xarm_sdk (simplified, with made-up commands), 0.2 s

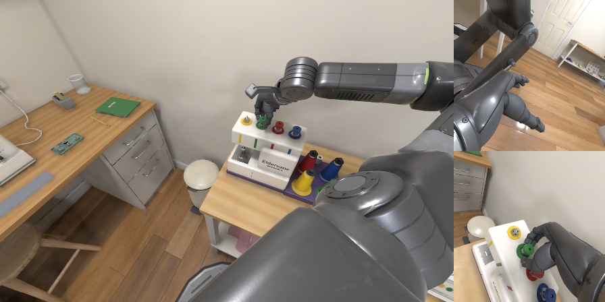R 361 -437 1024, -1 0 -100, 91 -42 -1, 31, tips 15 24 124, 25 70 125, 6 70 125, -10 41 58, -22 41 52. L -83 334 539, -77 44 -47, 51 86 -3, 96, tips 15 12 123, 21 -106 124, 4 -106 125, -13 -107 122, -28 -104 102. Base. Head -37 49. Camera 59 -49 1418, 51 -40 -76, -61 -80 1
right.set_servo_cartesian([360.6, -437.1, 1023.7, -179.4, 0.5, 65.1])
right.set_gripper_position(273)
right.move_thumb(15.1, 24.0, 123.8)
right.move_index(24.6, 69.6, 125.2)
right.move_middle(5.9, 70.2, 124.8)
right.move_ring(-10.1, 41.2, 57.7)
right.move_little(-22.2, 41.2, 52.2)
left.set_servo_cartesian([-82.9, 334.1, 539.2, -176.9, -62.1, 146.7])
left.set_gripper_position(850)
left.move_thumb(15.0, 12.0, 123.1)
left.move_index(21.1, -105.7, 124.2)
left.move_middle(4.0, -106.2, 125.3)
left.move_ring(-12.6, -106.9, 121.5)
left.move_little(-28.2, -104.4, 102.2)
base.move(0.0, 0.0, 0.0)
head.move(-37.2, 48.7)

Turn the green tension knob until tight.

right.set_servo_cartesian([360.0, -438.7, 1025.2, -179.7, 0.0, 88.1])
right.set_gripper_position(294)
right.move_thumb(15.2, 22.8, 123.7)
right.move_index(23.8, 70.9, 125.7)
right.move_middle(6.7, 71.7, 125.3)
right.move_ring(-10.4, 40.4, 62.3)
right.move_little(-21.2, 39.2, 58.2)
left.set_servo_cartesian([-82.7, 333.9, 539.5, -176.8, -62.1, 146.7])
